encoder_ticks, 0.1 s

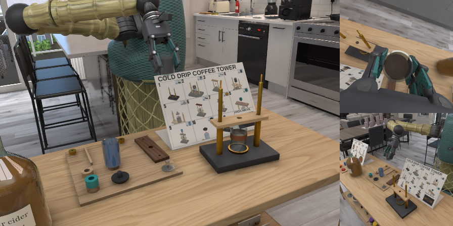R joints 119 72 73 122 71 76 63, 723 -389 358, 59 -10 -80, -18 -98 -1, 52. Torso joints 590. Camera 1494 -893 571, -77 51 -38, 56 82 -5
3398,2863,2879,3437,2853,2908,2762,52,590

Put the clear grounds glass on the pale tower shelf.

3403,2795,2880,3438,2864,2913,2814,44,590
